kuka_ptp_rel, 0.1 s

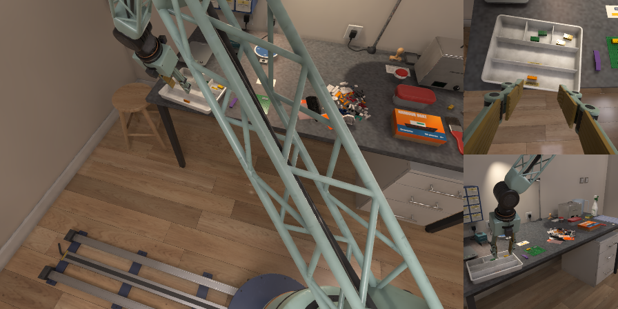R joints -50 54 83 -38 36 89, 750 676 164, 41 -6 -91, -16 -99 0, 70. Torso joints 158. Camera 48 230 824, 53 16 -83, 28 -96 0

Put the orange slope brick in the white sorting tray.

END
